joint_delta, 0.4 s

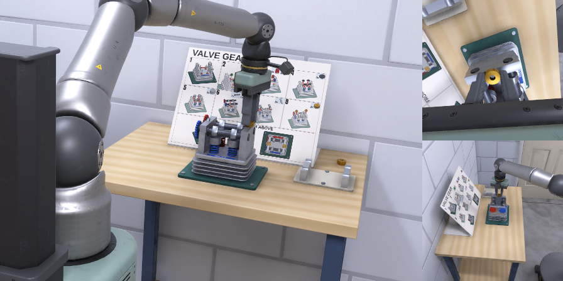R joints -15 55 -62 71 48 80 60, 642 -170 154, 0 1 -100, -97 23 0, 24. Torso joints 517. Camera -808 -461 545, 92 24 -29, 28 -96 8

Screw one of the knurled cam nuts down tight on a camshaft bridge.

R477544418500571537967476
